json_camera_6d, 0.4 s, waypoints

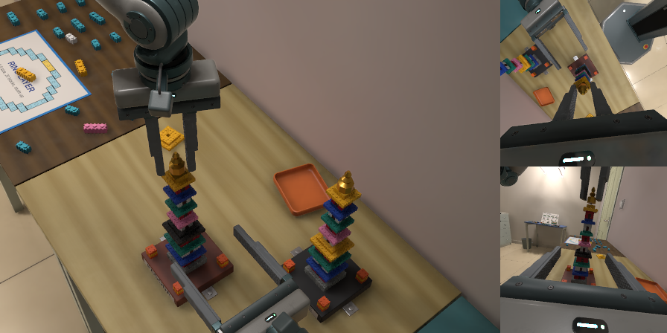R -63 136 910, -60 -61 51, 80 -45 41, 107. L -109 -6 843, -3 65 76, -98 14 -15, 33. Camera 1674, 2 -66 -75
{"right": {"position": [-0.063, 0.136, 0.910], "rotation": [0.019, -0.657, -0.754, 0.797, -0.446, 0.408], "gripper": 0.107}, "left": {"position": [-0.109, -0.006, 0.843], "rotation": [0.205, 0.744, -0.636, -0.978, 0.139, -0.153], "gripper": 0.033}}

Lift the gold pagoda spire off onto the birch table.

{"right": {"position": [-0.063, 0.135, 0.910], "rotation": [0.017, -0.658, -0.753, 0.797, -0.447, 0.407], "gripper": 0.107}, "left": {"position": [-0.108, -0.008, 0.844], "rotation": [-0.748, 0.490, -0.447, -0.663, -0.575, 0.479], "gripper": 0.033}}
